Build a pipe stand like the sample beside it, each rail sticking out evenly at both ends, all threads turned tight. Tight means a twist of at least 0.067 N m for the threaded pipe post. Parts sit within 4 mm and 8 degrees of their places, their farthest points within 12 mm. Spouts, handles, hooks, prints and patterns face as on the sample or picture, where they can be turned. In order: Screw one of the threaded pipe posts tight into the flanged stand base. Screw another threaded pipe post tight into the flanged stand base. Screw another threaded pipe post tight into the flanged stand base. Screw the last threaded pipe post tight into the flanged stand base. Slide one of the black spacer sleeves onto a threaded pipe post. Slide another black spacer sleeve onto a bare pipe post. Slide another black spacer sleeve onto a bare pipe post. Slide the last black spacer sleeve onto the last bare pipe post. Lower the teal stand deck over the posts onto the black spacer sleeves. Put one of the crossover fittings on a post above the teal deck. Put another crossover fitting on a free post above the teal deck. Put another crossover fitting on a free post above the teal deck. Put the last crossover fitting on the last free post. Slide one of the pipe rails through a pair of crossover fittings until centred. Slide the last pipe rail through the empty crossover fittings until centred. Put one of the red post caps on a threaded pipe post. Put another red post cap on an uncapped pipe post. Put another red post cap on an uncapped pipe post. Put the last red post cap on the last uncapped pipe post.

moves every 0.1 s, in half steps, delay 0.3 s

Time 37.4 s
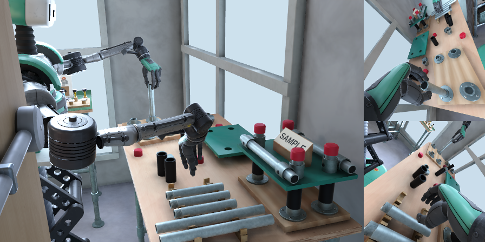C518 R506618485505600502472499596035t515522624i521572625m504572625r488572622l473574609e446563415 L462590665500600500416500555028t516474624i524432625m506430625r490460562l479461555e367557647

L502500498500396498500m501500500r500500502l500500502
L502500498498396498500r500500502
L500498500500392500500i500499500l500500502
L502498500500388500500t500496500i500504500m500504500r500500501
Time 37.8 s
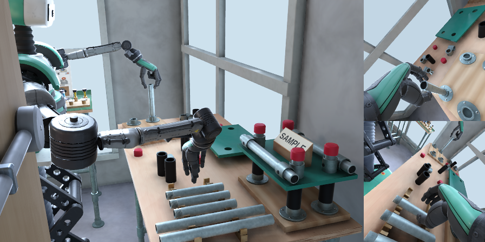C518 R507619481499600500473499596035t515522624i521572625m504572625r488572622l473574609e447564415 L462590665500600500400500490031t515476624i524430625m506430625r490460564l479461557e356552647

R502500500 L504498501500386500500t500495500i500505500m500505500e579528501
L502500500500412500500i500505500m500505500
L500498500502494502500t500496500i500504500m500504500
L498500500500572502500t500499500i499501500m500501500
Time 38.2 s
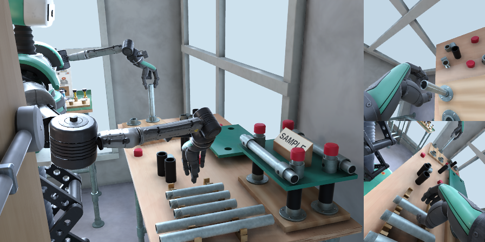C518 R507619481500600500473500596035t515522624i521572625m504572625r488572622l473574609e447564415 L462590664501600499444500417028t515475624i524432625m506432625r490460566l478461559e365556647

L494500499500608502500t501490497i499505498m500505498r500500498l501500499
L496500499500612500500t502480494i498509497m499509496r500500497l501500497
L498500500498610500500t502474490i498514495m499513494
L500498502498606500500t501477491m499513494r500500497
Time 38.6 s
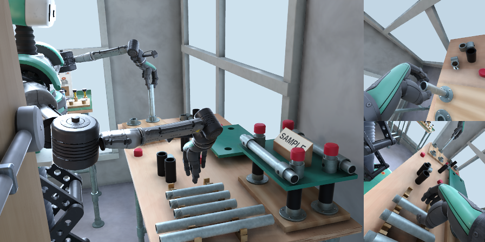C518 R508619481499600500473500596035t515522624i521572625m504572625r488572622l473574609e447564416 L463590665500600499445500416022t515472624i524436626m506435626r490460566l478461559e363556647

L500498502498604498500t501477491i498516495m500514494r500500497l501500497
L500498502498604498500t501480493i498513496m500512496r500500498l500500498
L502498502498606498500t500491498i499505499m500505499r499500500l500500499
L502498502498610498500t501500500i500499500m500499500r500500502l500500502e597528498
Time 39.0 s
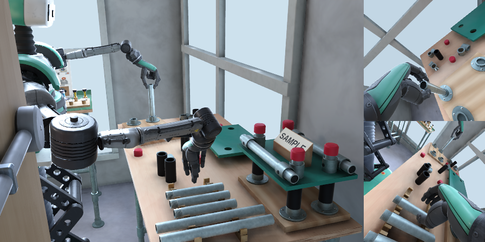C518 R507619481500600500473500596035t515522624i521572625m504572625r488572622l473574609e447564415 L462590665499600500402499480018t516469623i524436625m506435625r490460563l479461557e356552647

L502498502498614500500t500501500i500498500m500498500
L502500500500608500500t500501500i500498500m500498500
L502500498500540500500t499502500i500498500m500498500
L500498498500452502500t499503500i500497500m500497500
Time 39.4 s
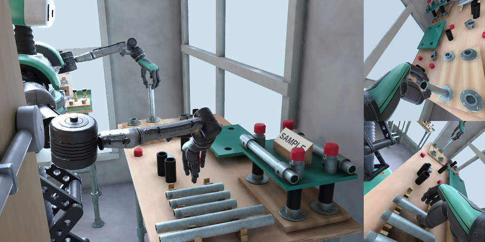C518 R507619481500600500473500596035t515522624i521572625m504572625r488572622l473574609e447564415 L462590665501600500422501562021t517470624i524434625m506434625r490460562l479461556e376559646

L494498499500402502500e386486518
L494496497500388500500t500501499
L497498495498390498500t500501500r500500501l500500501
L503500494498394498500t499502500r500500502l500500502
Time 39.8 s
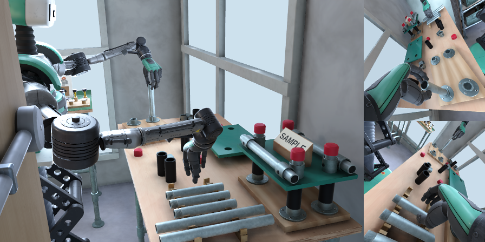C518 R508619481499600500473500596035t515522624i521572625m504572625r488572622l473574609e447564416 L463590665500600500426500568027t516473624i524431625m506431625r491460563l479461557e372558647

L505500497500396498500t499503501m500499500
L502498498500396498500i500499500r500500502
L500500498500396500500l500500501
L500500500500392500500
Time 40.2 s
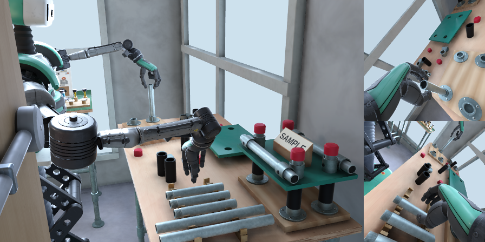C518 R507619481500600500473500596035t515522624i521572625m504572625r488572622l473574609e447564416 L462590665500600500400500505029t516474624i524430625m506430625r491460564l479461558e358553647

L502498500500388500500t500495500i500505500m501505500
L502498500500386500500e583530500
L502498498502406500500t500495500i500505500m500505500
L502498498502448500500t500499500i500501500m500501500
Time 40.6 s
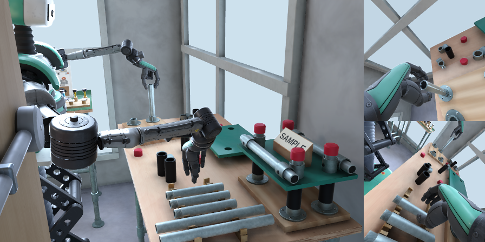C518 R507619481500600500473500596035t515522624i521572625m504572625r488572622l473574609e447564416 L462590665501600499431500427032t515477624i524430625m506430625r491460566l479461559e361555647

Lt500493498i499503499m500504498
Lt501483495i499508498m500508497r500500498l500500498
Lr500500497l501500497
L498500500500500502500i499508498m499508497
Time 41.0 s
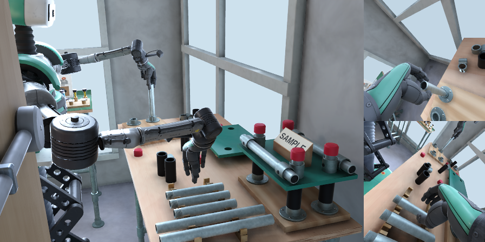C518 R507619481500600500473500596035t515522624i521572625m504572625r488572622l473574609e447564416 L463590665502600500478501402023t515472624i524434625m506434626r491460566l479461559e372559647

Lt501484495m499509497r500500497l501499497
R500500500 Lt501482494i498510497m499510496r500500497
R500500500 Ll500500498
Lr499500497l500500498
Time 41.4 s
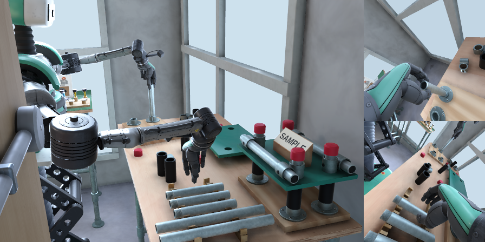C518 R507619481500600500473500596035t515522624i521572625m504572625r488572622l473574609e447564415 L462590664501600500478500402019t515470624i524436625m506435625r491460563l479461557e372559647

Lt502480493i498511497m500511496l500500498
Lt502477492i498512496m500512495r500499497l500499498
R498502500 L498500500500504500500t502475491i498513496m500513495r500499498l500499498
R500518500 L498500500498540500500t502476491
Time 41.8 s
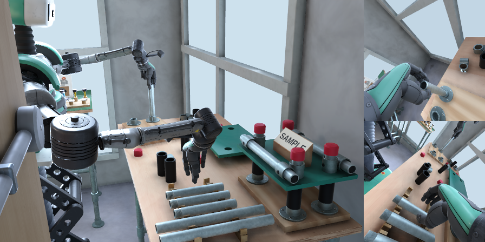C518 R507619481500600500473500596035t515522624i521572625m504572625r488572622l473574609e447564416 L462590664501600500478500402018t515469624i524436625m506435625r490460559l479460554e372559647

R500538500 L498502500498584500500t501477492i498512496r500499499l500499499
R498548502 L496502499500608500500t501479493m500511496l500499499
R498548502 L496502499500614500500t501480493i498510497r500498499
R500540500 L498502500500610500500t501482494m500510496
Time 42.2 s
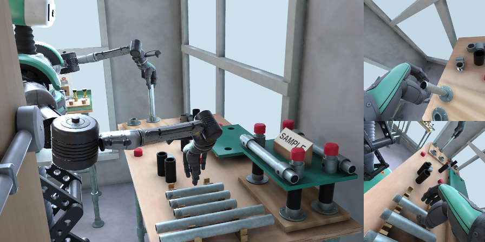C518 R508622481500600500473500596035t515522624i521572625m504572625r488572622l473574609e447564416 L462590664501600499460500409018t515469624i524437625m506436625r490460557l478459552e369558647

R500530500 L498502502498606498500t501484495i499509498m500510497
R500518500 L500502502498604498500i499509497m500509497r499499499
L500502502500604498500t501485495i499508497
Rt500504501i500495500m500495500r500495500l500495500 L500502502500606500500t500492498i499504499m500505499
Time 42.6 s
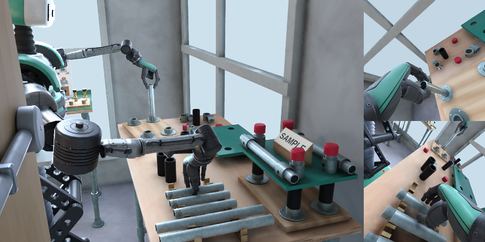C518 R507631481499600500473500596035t515522624i521572625m504572625r488572622l473574609e447567417 L462590664500600500406500465018t515469624i523436625m506435625r490458556l478458551e356552647

L502502502498608500500t500499500i499500500m499500500r501500500e585530498
R502502498i500495500r500495500l500495500 L502502502498612500500t500501500i499499500m500499500
Rt499505500i500495500m500495500r500495500l500495500 L502502502500614500500t500501500i500498500m500498500
R500500500t499505500i500495500m500499500r500499500l500495500 L502502498500566500500t499502500i500498500m500498500
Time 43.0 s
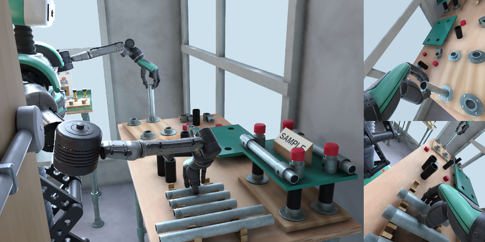C518 R507633481500600500473500596031t515524624i521570625m504570625r488570622l473572609e447568417 L462590665500600500408500540019t515470624i524436625m507435626r490457556l478458551e362556647

Rt500505500i499500500m500501500l500495500 L502500498500478502500t499503500i500498500m500497500
Rt500505498i500497499m500499499r500499500l500496500 L496500499502412502500t499505500i500496500m500497500r500502503l500501503
Rt501515495i499492497m500495498r500497499 L494496497500388500500r499502506e377474514
Rt503524491i500485496m500492498r500495499 L497496495500388498500t500503500r499501505l501502506
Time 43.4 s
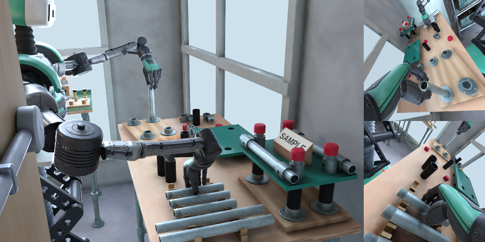C518 R508633481499600500472500596022t515528625i521565626m504566625r488566622l473566609e447568417 L463590665501600500444501583025t516473624i524433625m506433626r491457556l478458551e383559645

Rt503527490i499485495m500492498r500495498 L501498496498392498500r499501503l500501504
R502498500l500498500 L503500496498396498500r500500502l500500503
Ri499485495m500492497 L503498496500398498500r500500502l500500502
L500498498500396500500r500500502
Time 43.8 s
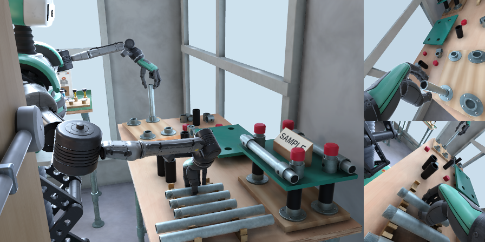C518 R507633481500600500472500596018t515531624i521564625m504565625r487566622l472563609e447568418 L462590665500600500401500510032t515477624i524430625m506430626r490459561l479460556e358554647

Rr501496499l501497499 L500498498500392500500r500500502
L502498498500388500500t500497500i500503500m500504500r500500503l501501502
L502500498500386500500t500495500i500505500m500506500
L502498498502406500500i500505500r500500502e573524499
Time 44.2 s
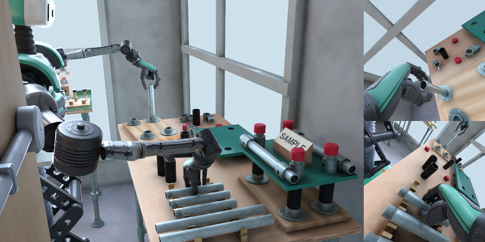C518 R507633481500600500472500596018t515531624i521564625m503565625r487566621l472563609e448568418 L462590664500600499415500447032t515477624i524430625m506430626r490459563l478460558e356552647

Rl500499500 L500498500502486500500t500496500i500505500m500501500
R500496498500502500500 L498500500500566502500t500499500i500501500m500503499
L494500499500606502500t501493498i499503499m500506498r500500499l500500499
L496498499500614500500t502482494i499508497m499510496r500500497l500500497
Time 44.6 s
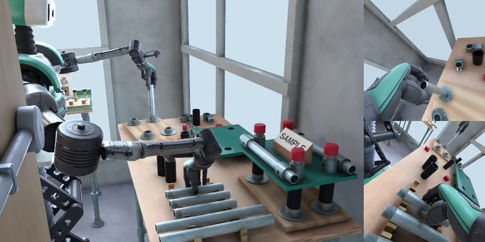C518 R508633481499600500472500596018t515531624i521564625m503565625r488566621l473562609e448568418 L463590664502600500467500405024t515473624i524434625m506433626r490460566l479461560e368558647

L498498500500610500500t503474490i498513495m499515493l501500497
L500498500498606500500t502476491r500500497
L500498502498604498500t501476491i498514496m500515494r500500497l501499497
L500496502498604498500t501478492i498512496m500513495r500500498l500500498
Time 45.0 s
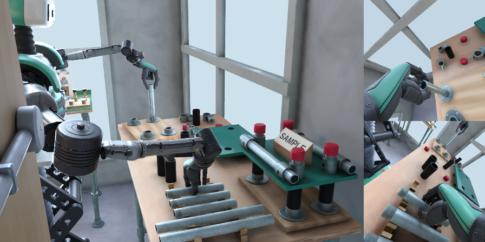C518 R507633481500600500473500596018t515531624i521564625m503565625r488566621l472563609e448568418 L462591664500600500413500451019t516469623i524435625m506435625r490460564l479461558e357553647

L500496502498606498500t500490497i499505499m500506498r500500499l500500499
L502498500500610500500t500500499i500499500m499500500r500500502l500500502
L502498500500612498500t500501500i500499500m500499500l500500502e615520490
L502500500500610500500t500501500i500498500m500498500
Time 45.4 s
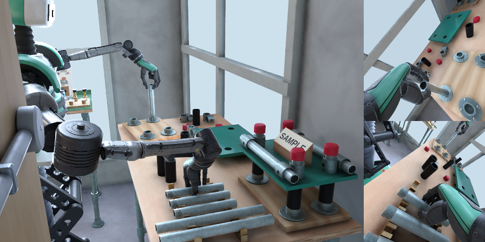C518 R507633481500600500472500596018t515531624i521564625m503565625r488566621l472563609e448568418 L462591665500600500406500534018t516469624i524436625m506436625r490460561l479461555e363556647

L500498500500548500500t500501500i500498500m500497500
L498498498500460502500t500502500i500497500m500497500
L494498499502404502500i500498500
L494496497500388500500
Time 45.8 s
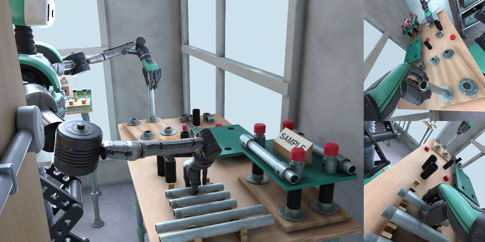C518 R508633481499600500472500596018t515531624i521564625m503565625r488566621l472563609e447568418 L463590665502600499446501584025t516473624i524434625m506434625r490460563l479461557e383559645

R498498500 L499498496500390500500t499501500m500498500r500500501l500500501
L501498496500394500500t499502501i500499500r500500502
L501500496500396498500t499503501l500500502
L500498498500398498500i500498500m501499500
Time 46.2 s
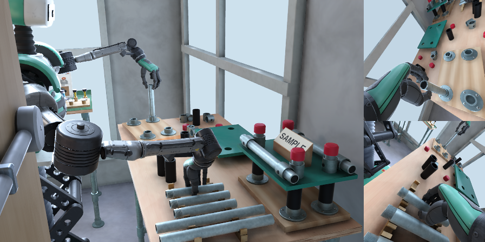C518 R507633481500600500473500596018t515531624i521564625m503565625r488566621l472563609e448568418 L462590665500600500406500535027t516473624i524432625m506431625r490460563l479461557e366557647

L500500498500396498500r500500501
L502500498500392500500
L502498498500388500500t500494500i500504500m500505500e556524504
Re500494498 L502498500500386500500
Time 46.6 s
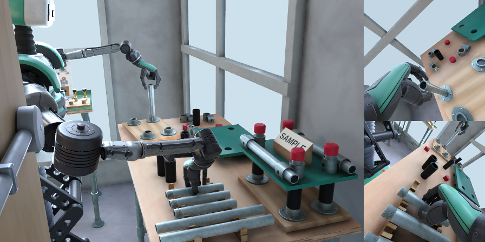C518 R507633481500600500473500596018t515531624i521564625m503565625r488566621l472563609e448568418 L462591664500600499408500461031t515476625i524430625m506429625r490460565l479461559e355552647

L502496498502402500500t500494500i500504500m500506500
L500498498502444502500i500505500m500504500
Lt500492498i499503499m500505498
Lt501482494i499507498m499509496r500500497l500500498
